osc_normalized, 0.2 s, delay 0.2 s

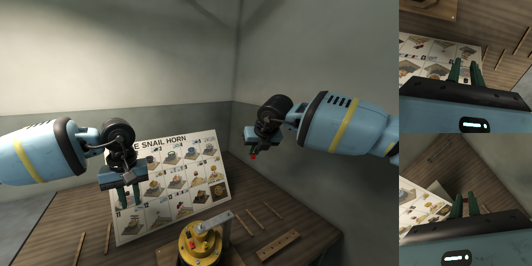R 709 -208 212, 52 -2 -85, -4 -100 0, 14. L 537 198 139, -1 1 -100, -39 92 1, 23. Base. Camera 220 0 465, 94 0 -34, 0 -100 0

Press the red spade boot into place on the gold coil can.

[-0.116, 0.339, 0.004, -0.005, 0.002, 0.494, 1.00, 0.000, 0.000, 0.000, 0.000, 0.000, 0.000, 0.59, 0.000, 0.000, 0.000]
